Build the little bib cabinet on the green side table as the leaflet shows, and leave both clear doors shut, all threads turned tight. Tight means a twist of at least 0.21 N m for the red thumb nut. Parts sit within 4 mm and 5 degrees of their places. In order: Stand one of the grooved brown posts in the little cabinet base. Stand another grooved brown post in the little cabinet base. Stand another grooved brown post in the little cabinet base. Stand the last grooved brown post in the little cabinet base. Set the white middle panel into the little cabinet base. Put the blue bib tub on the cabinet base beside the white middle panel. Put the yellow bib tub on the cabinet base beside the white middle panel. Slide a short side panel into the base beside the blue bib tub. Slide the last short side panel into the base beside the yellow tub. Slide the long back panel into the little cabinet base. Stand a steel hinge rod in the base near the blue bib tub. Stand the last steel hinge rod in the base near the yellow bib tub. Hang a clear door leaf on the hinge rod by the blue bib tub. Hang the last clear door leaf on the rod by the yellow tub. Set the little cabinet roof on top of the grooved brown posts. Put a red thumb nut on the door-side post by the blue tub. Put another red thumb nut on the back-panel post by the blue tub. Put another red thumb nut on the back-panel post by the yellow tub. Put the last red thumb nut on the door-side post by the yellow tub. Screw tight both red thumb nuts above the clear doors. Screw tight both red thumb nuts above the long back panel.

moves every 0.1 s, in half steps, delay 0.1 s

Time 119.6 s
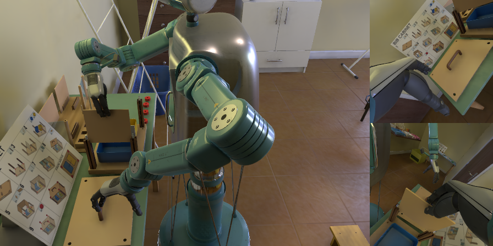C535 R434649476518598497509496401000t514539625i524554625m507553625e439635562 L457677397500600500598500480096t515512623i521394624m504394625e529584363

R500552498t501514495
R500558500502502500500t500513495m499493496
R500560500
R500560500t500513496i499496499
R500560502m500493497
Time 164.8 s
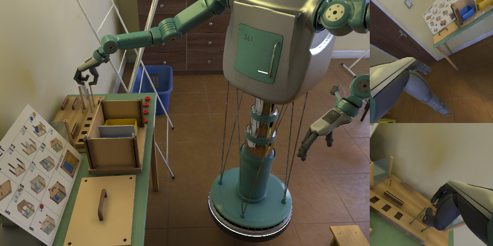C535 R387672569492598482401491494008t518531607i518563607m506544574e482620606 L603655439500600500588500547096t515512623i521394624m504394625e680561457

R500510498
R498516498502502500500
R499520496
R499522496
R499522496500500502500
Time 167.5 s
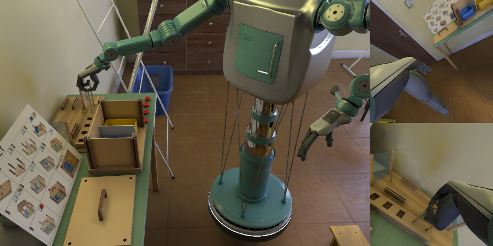C535 R386679568491598482401490495000t517536606i519552608m506544567e482621602 L603655439500600500588500547096t515512623i521394624m504394625e680561457

R500462500
R502444500
R512438500
R533446497500498502500
R560466493499496506500
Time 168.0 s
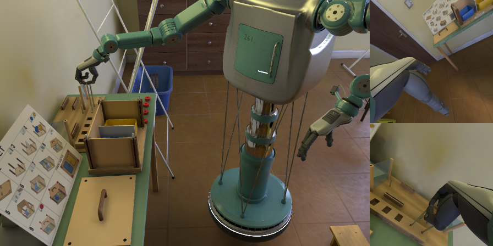C535 R387668568491598482401490495000t517536606i519552608m506544567e483620606 L603655439500600500588500547096t515512623i521394624m504394625e680561457

R587486489496494510500
R605498486496492510500
R611502487496492510500
R612504485496492510500
R612506485496492510500
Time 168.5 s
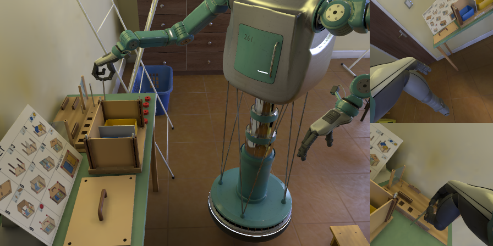C535 R413664565483596480403480489000t517536606i519552608m506544567e502631626 L603655439500600500588500547096t515512623i521394624m504394625e680561457

R614506485496492512500
R614506485496492512500e583524537
R614506485496492510500
R612506485496492510500
R611504487496492510500
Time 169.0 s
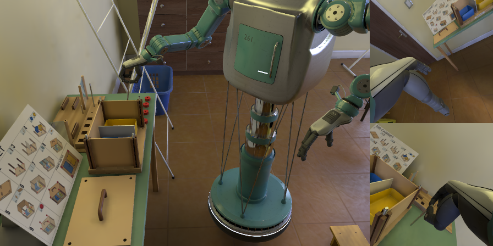C535 R439665561475594476406471484000t517536606i519552608m506544567e520636634 L603655439500600500588500547096t515512623i521394624m504394625e680561457

R612504485498492510500
R601506477498492512500
R583506460496492512500e577514484
R559506436496492510500e549522461
R532504414496492510500e520534434
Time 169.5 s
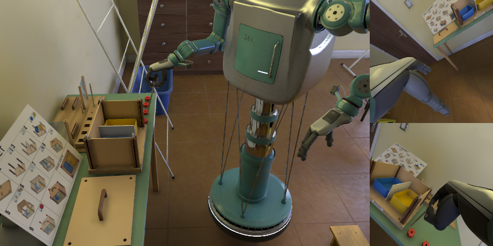C535 R466666555467590471411461479000t517536606i519553608m506544567e545640635 L603655439500600500588500547096t515512623i521394624m504394625e680561457

R514504397496492510500e503538417
R507506392496492510500e482532420
R505504389498492512500e465524428
R505504391496492512500e449518435
R507504392496494512500e441512436
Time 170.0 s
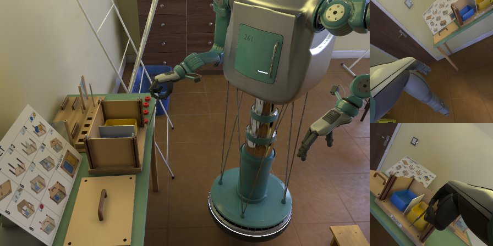C535 R471667526460585467417451473000t517536606i519553608m506544567e541650612 L603655439500600500588500547096t515512623i521394624m504394625e680561457

R507504392496492510500e439508434
R506504394496492510500e437502434
R506506398496492512500e433494435
R503512415496490516500e445490449
R501522443495488517500e472494469
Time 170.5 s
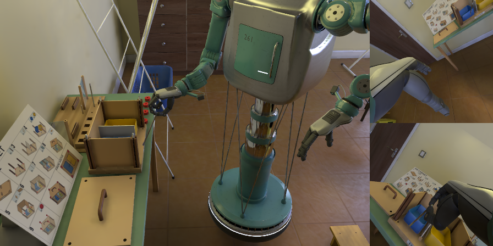C535 R472668497453579461425441470000t517536606i519553608m506544567e525650595 L603655439500600500588500547096t515512623i521394624m504394625e680561457

R503532470495488517500e492498489
R504540488496488516500
R502538498496492510500
R502530502
R502516500500498500500
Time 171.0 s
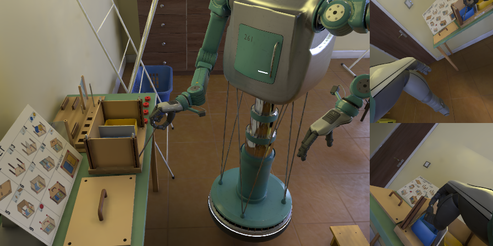C535 R472677491447572454436431466000t517536606i519553608m506544567e525649594 L603655439500600500588500547096t515512623i521394624m504394625e680561457

hold
hold
hold
hold
hold
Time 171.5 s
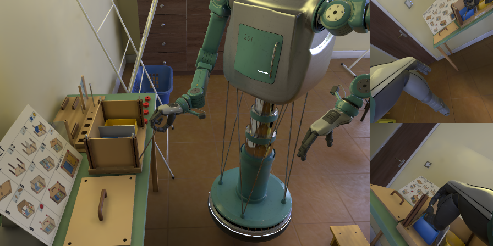C535 R472678491448572454436431465000t517536606i519553608m506544567e525649594 L603655439500600500588500547096t515512623i521394624m504394625e680561457

hold
hold
R498504500
R498506500
R498506500503502492500
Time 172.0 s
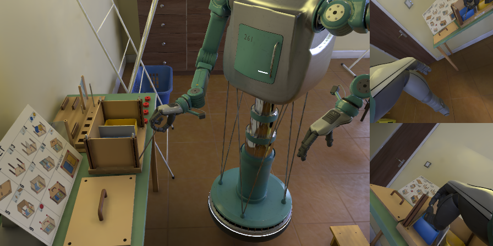C535 R472678491448572454436431465000t517536606i519553608m506544567e525649594 L603655439500600500588500547096t515512623i521394624m504394625e680561457

R498504500508502485500
R496502497508500487500
R494500497505500491500
R492502497503500494500
R492500497
